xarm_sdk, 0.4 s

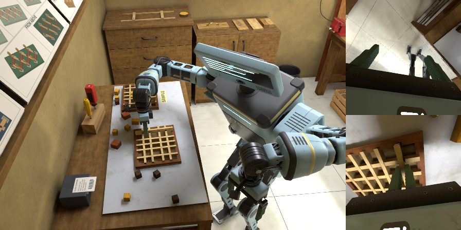R 449 -351 54, 6 13 -99, -45 -88 -14, 9. L 477 337 252, 0 0 -100, 0 -100 0, 110. Base. Camera 956 653 1057, -44 -64 -63, -81 58 -3
right.set_servo_cartesian([449.3, -350.7, 54.4, -171.9, 0.3, -27.1])
right.set_gripper_position(71)
left.set_servo_cartesian([477.0, 336.8, 251.6, -180.0, 0.0, 0.0])
left.set_gripper_position(850)
base.move(0.0, 0.0, 0.0)

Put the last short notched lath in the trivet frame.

right.set_servo_cartesian([450.8, -351.4, 48.1, -171.9, -0.3, -27.1])
right.set_gripper_position(2)
base.move(-0.1, 0.0, 0.0)
